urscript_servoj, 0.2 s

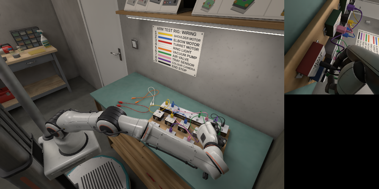R joints 51 64 47 45 94 146, 757 -466 72, 92 -10 -39, 9 100 -5, 0, tips 24 52 156, 26 79 158, 9 64 89, -15 62 79, -32 59 72. Torso joints 479. Base. Camera 191 -675 731, 38 70 -60, 85 -52 -7
servoj([0.8954, 1.1119, 0.8186, 0.7814, 1.6402, 2.5436])
rq_move(255)
set_thumb([0.024, 0.052, 0.156])
set_index([0.026, 0.079, 0.158])
set_middle([0.009, 0.064, 0.089])
set_ring([-0.015, 0.062, 0.079])
set_little([-0.032, 0.059, 0.072])
set_torso([0.479])
set_base([0.000, 0.000, 0.0000])

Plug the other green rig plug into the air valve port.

servoj([0.8957, 1.1149, 0.8209, 0.7837, 1.6387, 2.5391])
set_thumb([0.025, 0.059, 0.153])
set_index([0.027, 0.072, 0.154])
set_ring([-0.015, 0.061, 0.080])
set_little([-0.031, 0.059, 0.072])
